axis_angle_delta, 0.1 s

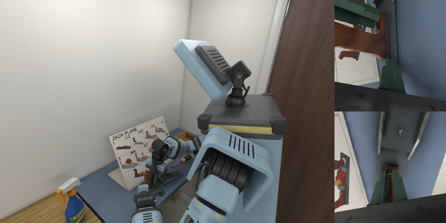R 360 -32 38, 8 12 -99, -99 11 -7, 9. L 381 59 20, 45 -69 -57, -31 48 -82, 0. Base. Camera 20 701 760, 34 -87 -36, -92 -38 6

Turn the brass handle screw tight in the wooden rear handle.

right position: 0.0 0.0 0.0; rotation: 0.12 0.04 -0.99 0.4; gripper: 0.9
left position: 0.0 0.0 -0.3; rotation: 0.72 0.70 0.01 0.4
